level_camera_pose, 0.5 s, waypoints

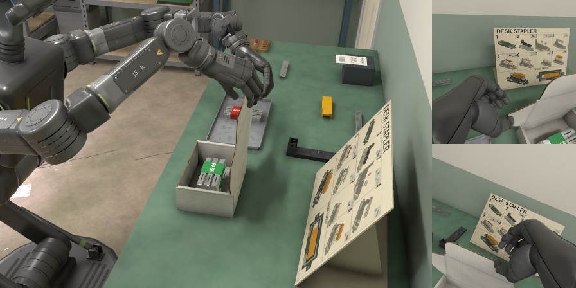R 67 531 1001, 23 93 30, 96 -18 -21, 21, tips 15 29 124, 21 65 125, 4 66 125, -12 67 122, -28 69 109. L 108 633 1199, -14 77 -62, -98 0 22, 22, tips 15 -28 125, 21 -65 125, 4 -66 125, -13 -66 122, -27 -68 109. Base. Camera 845, 1 56 83, 100 -1 0
R517633500523593530596482479021t500500500i500500500m500500500r500500500l500500500 L527658550486577438402500522022t500500500i500500500m500500500r500500500l500500500 B500500500

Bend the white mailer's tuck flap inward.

R518649500525592530596481479014t500503501i500495501m500496501r500495500l500493500 L527658550486577437402500522022i500500501
